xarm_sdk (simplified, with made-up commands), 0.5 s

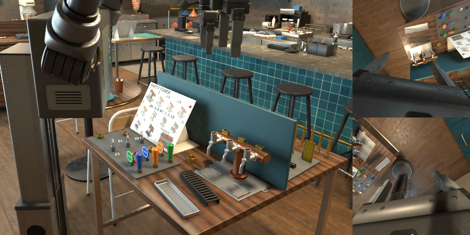R 439 -340 689, 0 0 -100, 0 -100 0, 110. L 457 50 619, 0 0 -100, 0 100 0, 110. Base. Camera 255 -1101 817, 9 93 -36, 100 -9 2
right.set_servo_cartesian([439.3, -339.8, 689.4, -180.0, 0.2, 0.0])
right.set_gripper_position(850)
left.set_servo_cartesian([457.5, 49.6, 618.9, 180.0, -0.2, -180.0])
left.set_gripper_position(850)
base.move(0.0, 0.0, 0.0)

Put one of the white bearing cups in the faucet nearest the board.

right.set_servo_cartesian([435.9, -340.4, 689.9, -180.0, 0.0, 0.0])
left.set_servo_cartesian([454.9, 49.3, 620.4, 180.0, 0.0, -180.0])
base.move(48.3, 1.4, 3.3)
